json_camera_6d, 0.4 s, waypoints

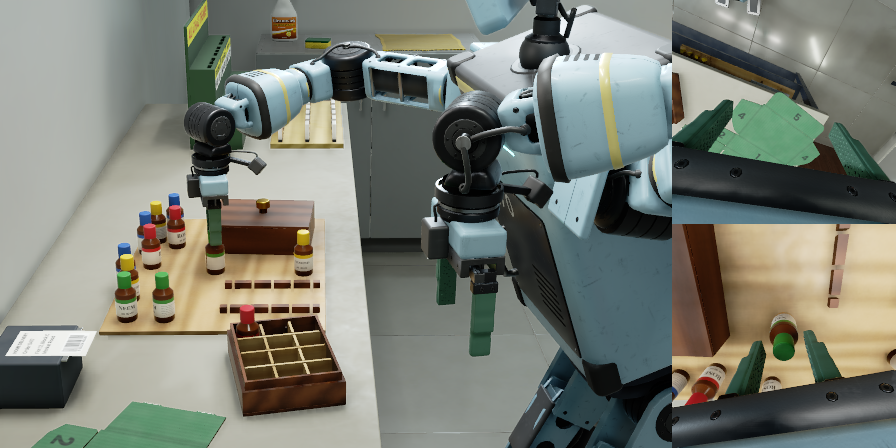R -225 17 1797, -1 93 37, 21 36 -91, 45. L 136 101 1047, 0 93 37, 18 36 -91, 110. Base. Camera 761, 0 -93 -37
{"right": {"position": [-0.225, 0.017, 1.797], "rotation": [0.977, -0.073, 0.202, 0.215, 0.360, -0.908], "gripper": 0.045}, "left": {"position": [0.136, 0.101, 1.047], "rotation": [0.983, -0.065, 0.170, 0.182, 0.361, -0.915], "gripper": 0.110}, "base": [0.000, 0.000, 0.000]}

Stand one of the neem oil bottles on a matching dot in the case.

{"right": {"position": [-0.224, 0.018, 1.798], "rotation": [0.977, -0.080, 0.200, 0.215, 0.356, -0.910], "gripper": 0.005}, "left": {"position": [0.136, 0.101, 1.047], "rotation": [0.983, -0.065, 0.170, 0.182, 0.361, -0.915], "gripper": 0.110}, "base": [0.000, 0.000, 0.000]}
